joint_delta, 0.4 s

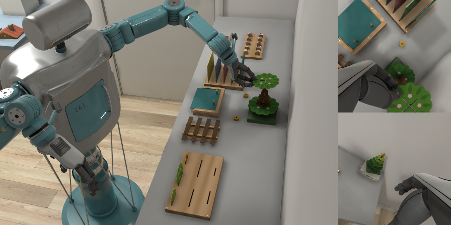R joints 104 63 -57 106 78 -98 38, 496 -334 391, 0 0 -100, 100 0 0, 96, tips 15 -12 123, 21 106 124, 4 106 125. L joints 114 72 -114 95 66 -61 -129, 578 519 194, 86 35 -36, 36 6 93, 0, tips 18 -52 119, 21 -63 127, 3 -63 125. Torso joints 287. Base. Camera 1097 -653 1133, -49 57 -66, 80 59 -8

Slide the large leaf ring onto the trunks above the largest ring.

L505501504500505493494500t502492496i500507498m501504499 B500500500
